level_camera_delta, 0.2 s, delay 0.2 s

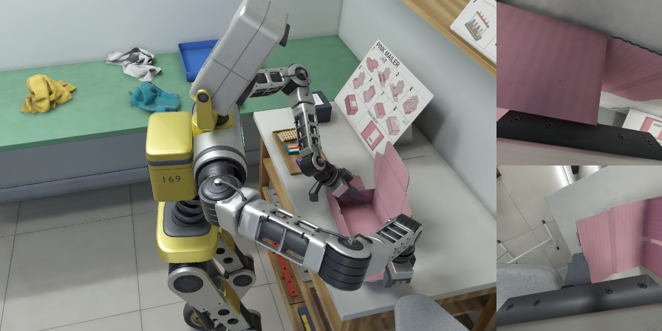R 368 1051 747, 0 100 2, -9 -2 100, 0. L 361 1082 1099, 78 63 0, -9 12 99, 2. Base. Camera 1121, 0 66 75, 100 0 0

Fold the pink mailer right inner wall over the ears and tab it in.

R498459537512500501503 L500509499503500502498 B500500500
